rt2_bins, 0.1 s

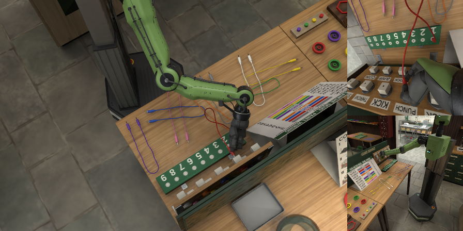R 331 -729 1044, -33 -94 -4, 3 3 -100, 1, tips 17 35 107, 18 57 108, 7 45 63, -10 43 56. Base. Camera 136 -1114 2512, 0 36 -93, 99 -15 -6

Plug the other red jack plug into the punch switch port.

0 128 128 128 128 128 128 255 128 128 128 128 128 128 128 128 127 128 128 128 128 128 128
